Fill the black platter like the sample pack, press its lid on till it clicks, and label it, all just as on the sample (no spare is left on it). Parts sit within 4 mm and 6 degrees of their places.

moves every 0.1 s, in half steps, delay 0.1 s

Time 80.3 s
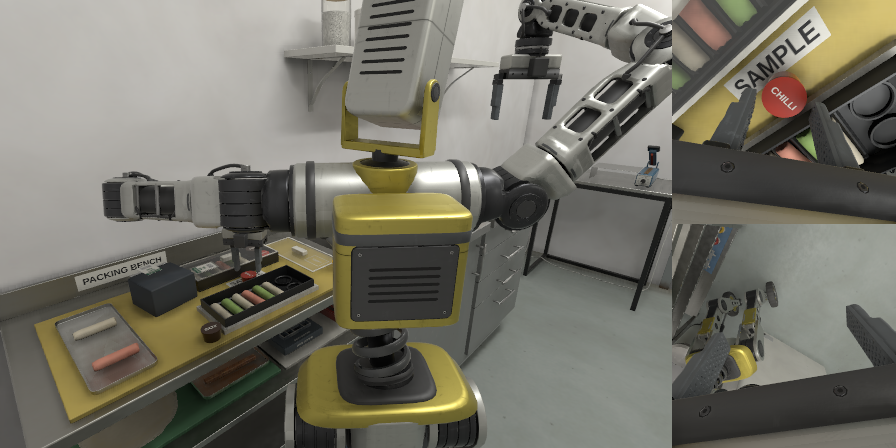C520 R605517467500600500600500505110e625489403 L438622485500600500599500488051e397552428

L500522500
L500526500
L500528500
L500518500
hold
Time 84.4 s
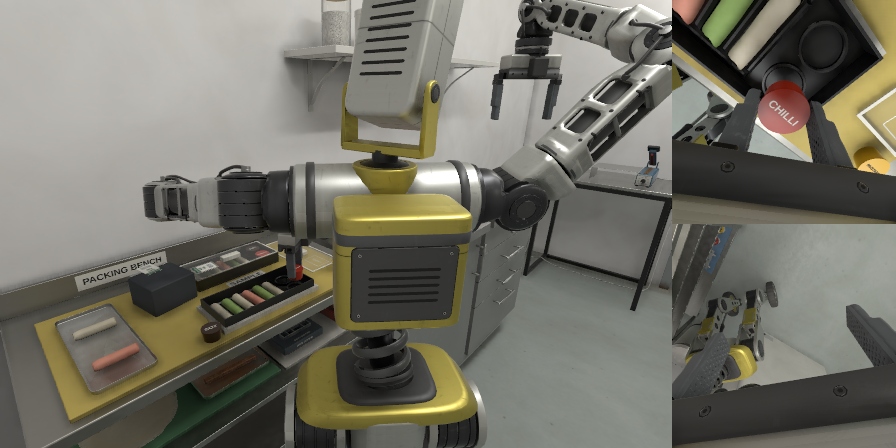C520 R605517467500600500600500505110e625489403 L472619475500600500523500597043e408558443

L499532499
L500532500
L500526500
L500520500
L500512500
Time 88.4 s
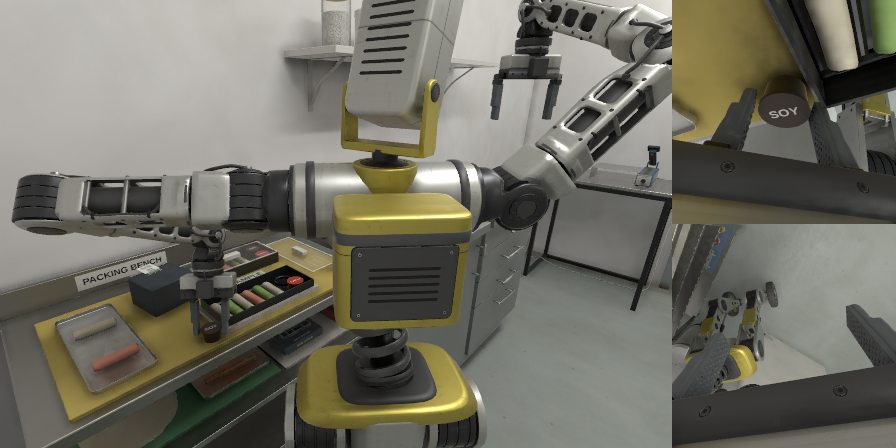C520 R605517467500600500600500505110e625489403 L431628422503595469600500509050e390543388

hold
L500500500500500500497
hold
L500500500500500500497
hold
L500500500500500500497
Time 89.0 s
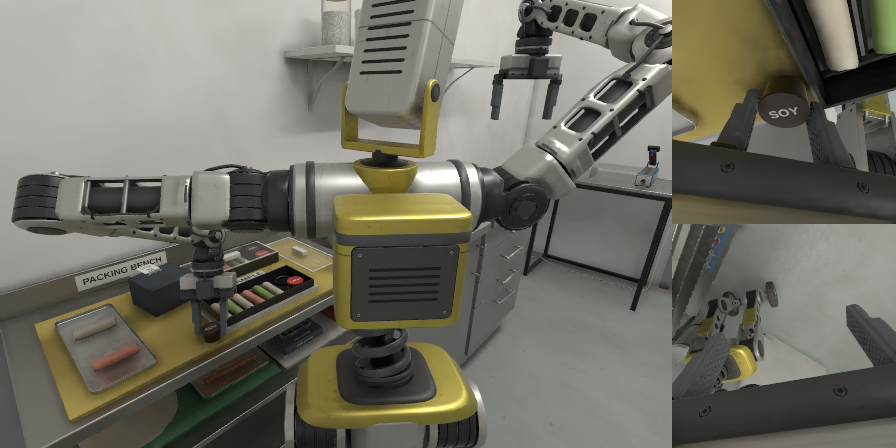C520 R605517467500600500600500505110e625489403 L431628422503595469600500509044e390543388

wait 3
L500490500
L500472500
L499452507
L500432518
L502432549499498501500
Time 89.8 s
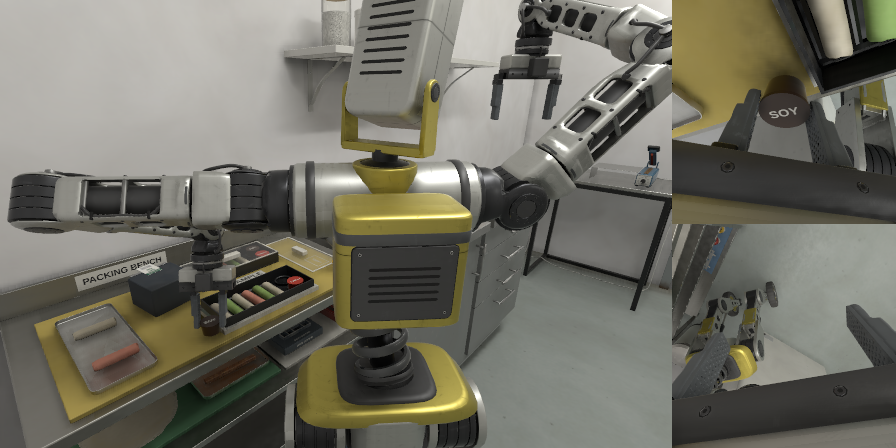C520 R605517467500600500600500505110e625489403 L431622422503595470600500509043e390542386

L503450591497496500500
L509474617499494499500
L519492624500492500500e504532616
L533502617500492500500e517524619
L545508612501494501500
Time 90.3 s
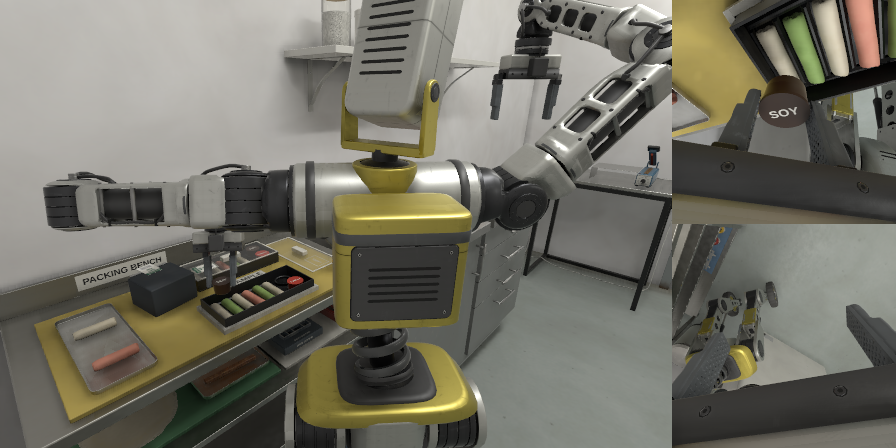C520 R605517467500600500600500505110e625489403 L433611447504595469599500513043e390548406

L560516601501494501500
L574520595500492500500
L580520584501494499500
L581520569503494500500
L570520554
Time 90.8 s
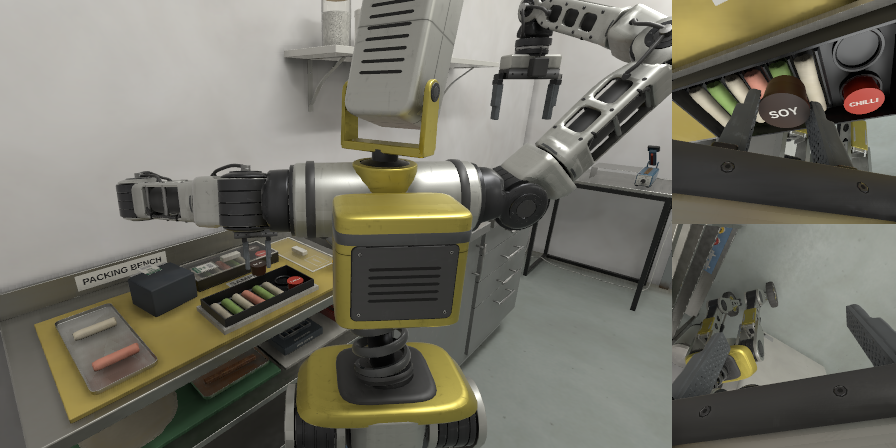C520 R605517467500600500600500505110e625489403 L450615475506595469598500519043e402555436

L552516538500496500500
L531510522
hold
L501500501
hold
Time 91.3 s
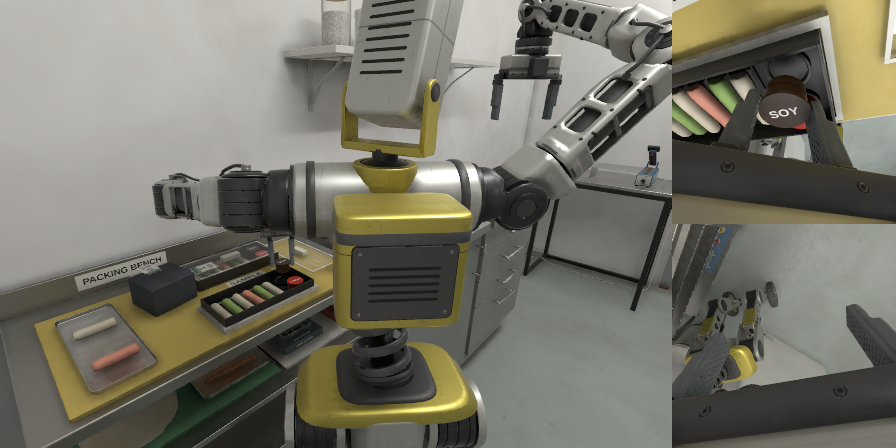C520 R605517467500600500600500505110e625489403 L463618484507595469597500522043e411558447

hold
L499512501503500500500
L499526501
L499532499
L500530500
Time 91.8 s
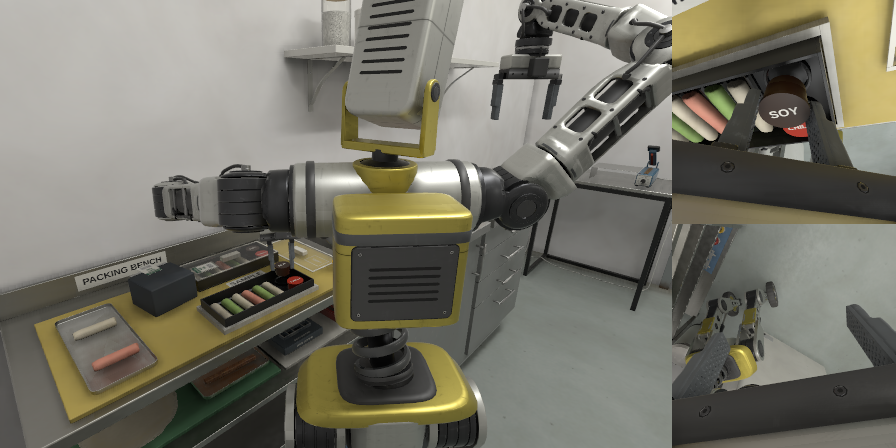C520 R605517467500600500600500505110e625489403 L462622484507595470597500522043e411559447

L500526500
L500520500
L500512500
hold
hold
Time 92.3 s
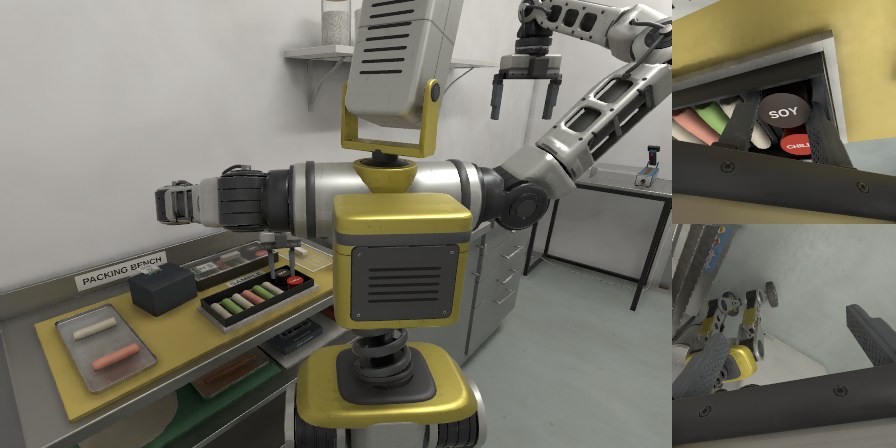C520 R605517467500600500600500505110e625489403 L462627484507595470597500522043e412562447

hold
L500498500500500500504
hold
L500500500
hold
L500490500
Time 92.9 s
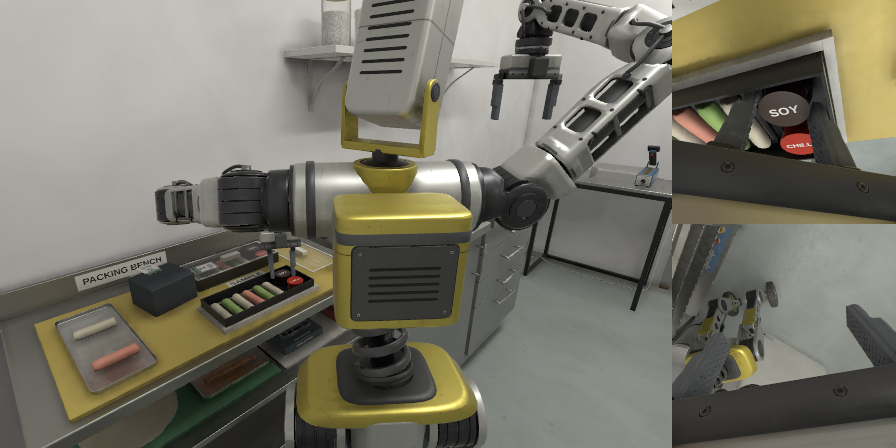C520 R605517467500600500600500505110e625489403 L462627484507595470597500522047e412561447

L500470500
L503458518504494501500
L509458550509484502500e514476520
L513472581514474505500
L516494600517468507500
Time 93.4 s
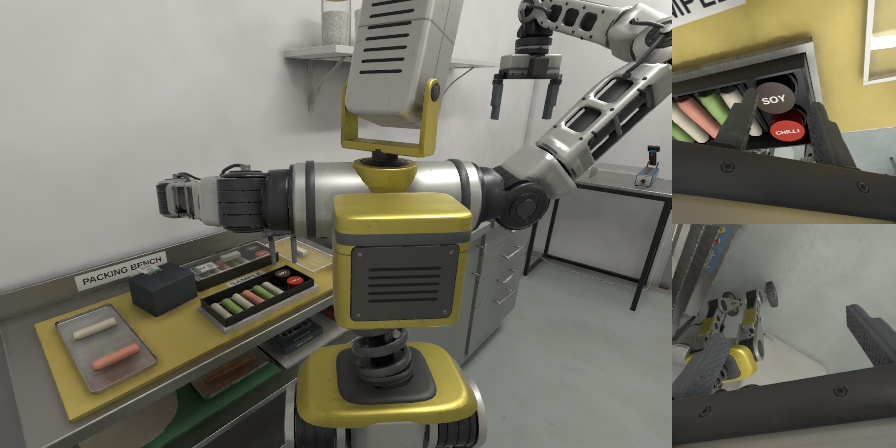C520 R605517467500600500600500505110e625489403 L464618491508597476595500530047e413558449

L517510608519464509500
L517518611519464509500
L514522605518466510500
L513522597516468512500
L511520582515472510500
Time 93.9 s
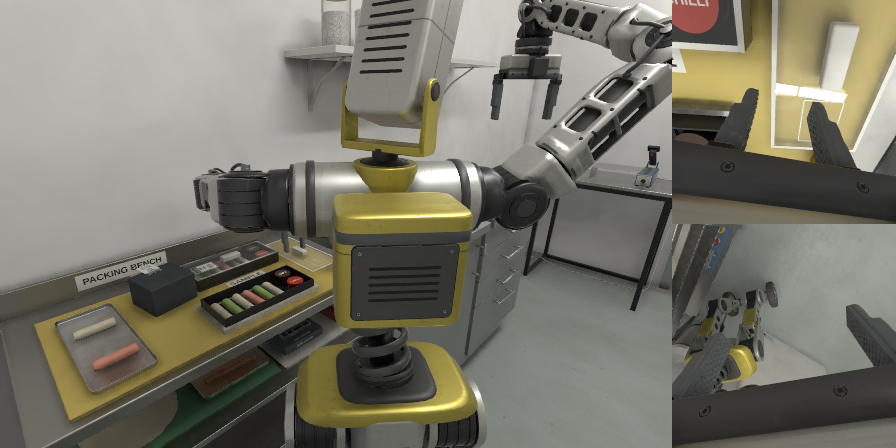C520 R605517467500600500600500505110e625489403 L468622520504600493580501560047e429558460

L507518562512478508500
L504514541506486505500
hold
L499502504
hold
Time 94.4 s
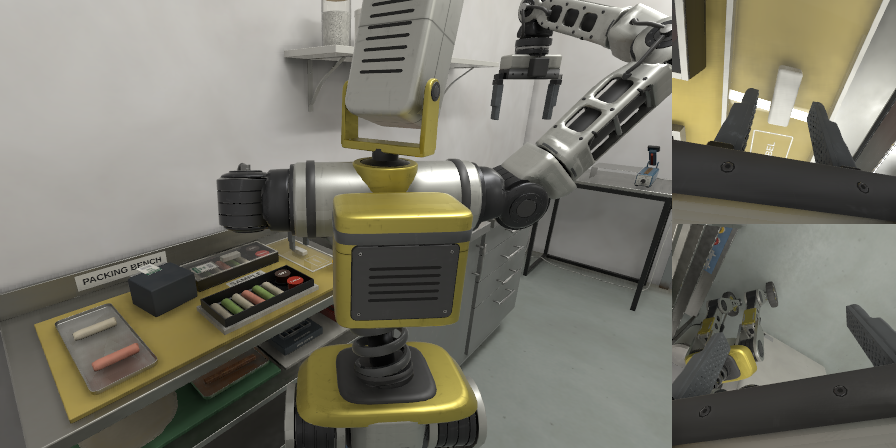C520 R605517467500600500600500505110e625489403 L470625532500600500571501571047e444559466

L500500500
hold
hold
L501500499
hold
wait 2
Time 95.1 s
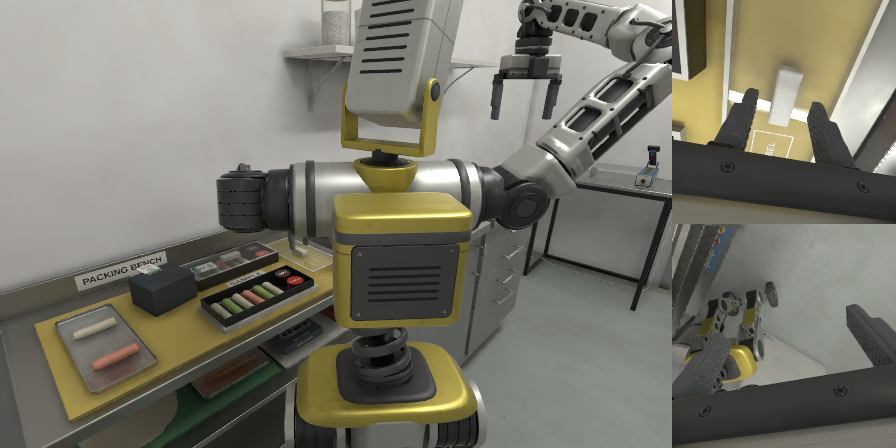C520 R605517467500600500600500505110e625489403 L470625532500600500571500571047e443559466

L500510500500500500485
L500520500
L500522500
L500520500
L500512500
